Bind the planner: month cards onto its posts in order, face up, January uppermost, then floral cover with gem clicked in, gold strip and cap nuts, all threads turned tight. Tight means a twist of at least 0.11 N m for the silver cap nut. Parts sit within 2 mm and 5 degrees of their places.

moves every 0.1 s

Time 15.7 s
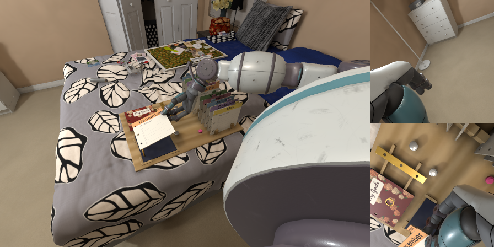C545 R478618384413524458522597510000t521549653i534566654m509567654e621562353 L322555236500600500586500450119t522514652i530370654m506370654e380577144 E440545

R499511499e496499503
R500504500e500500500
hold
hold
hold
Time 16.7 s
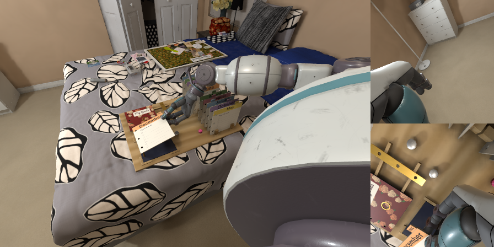C545 R477624384413524457522597509000t521549653i534566654m509567654e619561355 L322556236500600500586500450119t522514652i530370654m506370654e380577144 E440545

R500507500
R500507500
R500507500
R500507500
R500507500
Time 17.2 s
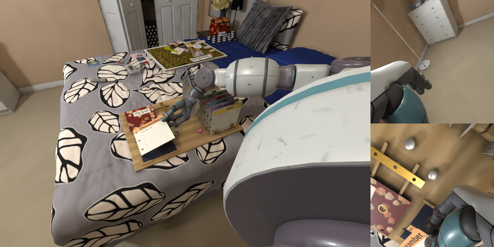C545 R477628384413524457522597509000t521549653i534566654m509567654e619561355 L322556236500600500586500450119t522514652i530370654m506370654e380577144 E440545

R500506500
R501504500
hold
R500500500
hold
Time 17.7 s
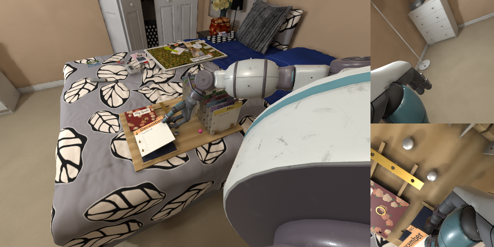C545 R477630384413524457522597509000t521549653i534566654m509567654e618561356 L322556236500600500586500450119t522514652i530370654m506370654e380577144 E440545

Rt502513496i499494498m499494498
Rt500505498i500498499m500498499
Rt500499500i500501500m500501500
hold
Ri500501500m500501500
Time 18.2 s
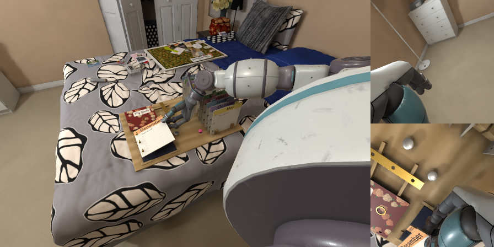C545 R477630384413524457522597509001t521547653i534568655m509569654e618561356 L322556236500600500586500450119t522514652i530370654m506370654e380577144 E440545

Rt500499500i500501500
Rt500497500i500503500m500503500
Rt500496500i500503500m500504500
Rt500498500
Rm500501500
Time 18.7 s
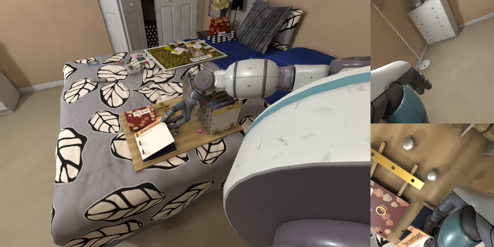C545 R477630384413524457522597509008t521543653i534571655m509573654e618561356 L322556236500600500586500450119t522514652i530370654m506370654e380577144 E440545

R500500500500500499500
R500502500502500496500
R500504501504500493500
R500506501506500490500
R501507501507501488500
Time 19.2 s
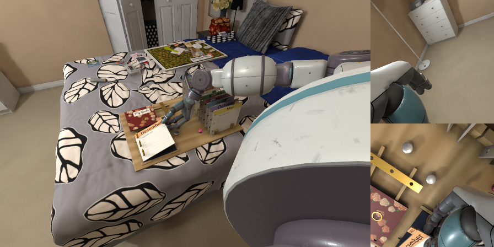C545 R477632385415533458531594513008t521544653i534571655m509573654e616558358 L322556236500600500586500450119t522514652i530370654m506370654e380577144 E440545

R503507502507501488500
R504506503507500488500
R506503503506500489500
R508496503506499492500
R510479504507499498500i500501500
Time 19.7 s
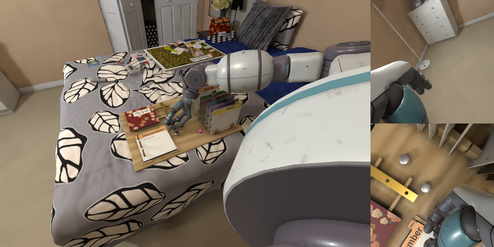C545 R481634387424554464548584525008t521544653i534572655m509572654e613553361 L322556236500600500586500450119t522514652i530370654m506370654e380577144 E440545

R510460504508498503500e522513480
R514444507511497508500m500501500e528520471
R519439512513495511500t500499500i500501500e533524464
R527442521516494514500e534530457
R533447530518494516500e531533454
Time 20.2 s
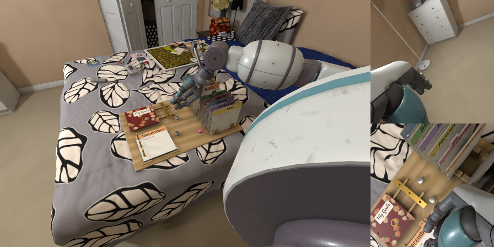C545 R491606394418548471532582547010t521543653i534573655m509573654e627564346 L322556236500600500586500450119t522514652i530370654m506370654e380577144 E440545

R539455537520493518500e528535452
R543462541521493518500
R547473545521493518500
R549483548520494518500
R551494551519494517500
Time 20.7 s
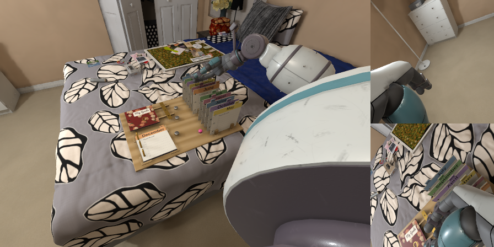C545 R513590416409532475502565576010t521543653i534573655m509573654e636582325 L322555236500600500586500450119t522514652i530370654m506370654e380577144 E440545

R552500552518494516500
R552504552518495516500
R551505551518495516500
R551507551518495516500
R548512549519494516500
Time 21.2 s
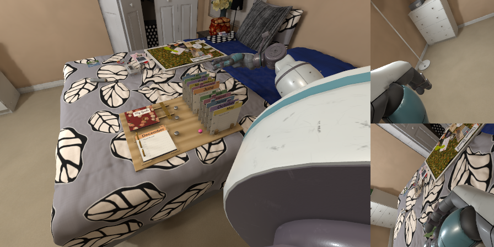C545 R537591439405517473481538590010t521543653i534573655m509573654e625602323 L322555236500600500586500450119t522514652i530370654m506370654e380577144 E440545

R536532539519494517500
R520551526518495516500
R505560512515496513500
R496554502512497510500
R493541497508498506500
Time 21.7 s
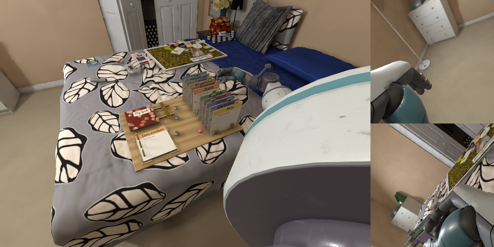C545 R546615450406501467467503594010t521543653i534573655m509573654e602619331 L322555236500600500586500450119t522514652i530370654m506370654e380577144 E440545

R495527498505499504500
R498513499
hold
hold
hold
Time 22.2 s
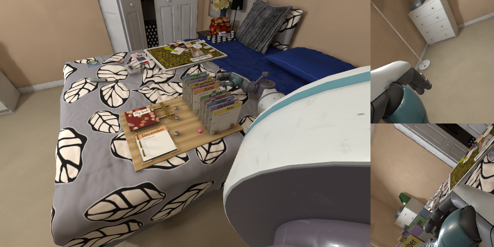C545 R545620450406499466466499594010t521543653i534573655m509573654e597622331 L322555236500600500586500450119t522514652i530370654m506370654e380577144 E440545

R500500500
hold
R501500501
R501500501
hold
hold
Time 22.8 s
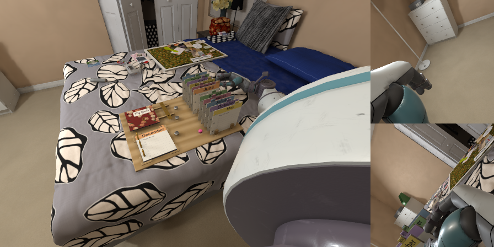C545 R545620450406500466466499594010t521543653i534573655m509573654e597622331 L322555236500600500586500450119t522514652i530370654m506370654e380577144 E440545

R492500496
R485500492
R483501491e501507489
R486500493t500502500i500498500m500499500
R492500496t500505500i500495500m500495500
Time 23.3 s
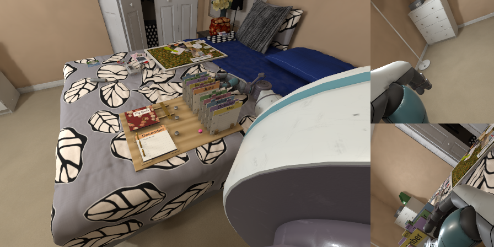C545 R539620447406500466466499594008t521544653i534572655m509572654e597624328 L322555236500600500586500450119t522514652i530370654m506370654e380577144 E440545

R496500498
Rt500504500i500494500m500496500
R499500500t500504500i500495500m500495500
Rt500503499i499498499m500499499
Rt501510497i498496498m499496498
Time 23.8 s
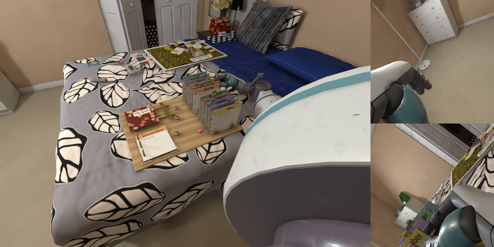C545 R538620447406499466466499594000t521547654i534567655m509567655e597625327 L322555236500600500586500450119t522514652i530370654m506370654e380577144 E440545

Rt502517493i498494496m499494496
R500498500t502518493i498492496m499493496
R501491500i498491496m499492496
R501482501i498491497
R502469501
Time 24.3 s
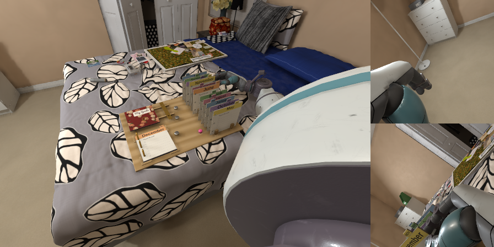C545 R539615447406500466466499594000t521549652i533567654m509567654e598624327 L322555236500600500586500450119t522514652i530370654m506370654e380577144 E440545

R502458500
R501445499
R497438498
R490433496e516484505
R481434491499500500500e516484504
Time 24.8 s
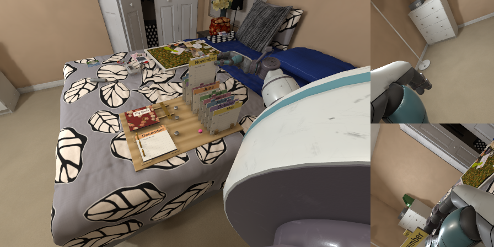C545 R538589446406500466466500594000t521549652i533567654m509567654e605618329 L322555236500600500586500450119t522514652i530370654m506370654e380577144 E440545

R474441484497501498500e519484500
R470451478493501496500
R470476471485501492500
R472500466479502489500
R474515463475502487500
